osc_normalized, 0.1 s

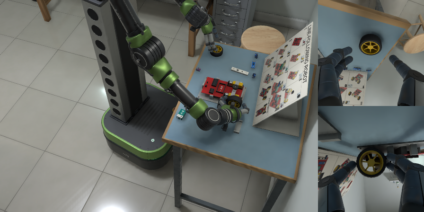R 580 -65 844, -20 85 -49, -97 -23 1, 67, tips 0 -42 145, 12 42 147, -12 42 147. L 336 212 867, 38 14 -91, -35 94 0, 83, tips 0 51 146, 12 -49 147, -12 -49 147. Base. Camera 863 -981 2059, -37 48 -80, 83 55 -5

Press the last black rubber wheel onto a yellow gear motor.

[0.000, 0.000, 0.000, 0.000, 0.000, 0.000, -0.21, 0.000, 0.000, 0.000, 0.000, -0.006, 0.000, 0.000, 0.000, 0.000, 0.000, 0.000, 0.000, 0.000, 0.000, 0.000, -0.31, 0.000, 0.000, 0.000, 0.000, 0.000, 0.000, 0.000, 0.000, 0.000, 0.000, 0.000, 0.000]
